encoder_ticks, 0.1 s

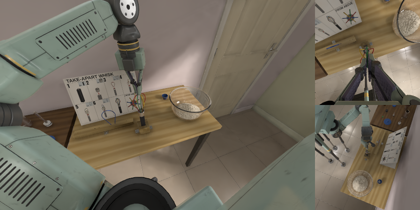R joints -45 117 60 105 53 106 -45, 585 -125 297, -1 -4 -100, -49 -87 4, 2. Torso joints 609. Base. Camera 227 -36 544, 65 -33 -68, -45 -89 0
1537,3384,2727,3245,2647,3256,1536,2,609,0,0,2048

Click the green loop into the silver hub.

1538,3378,2740,3254,2652,3250,1535,0,607,0,0,2048
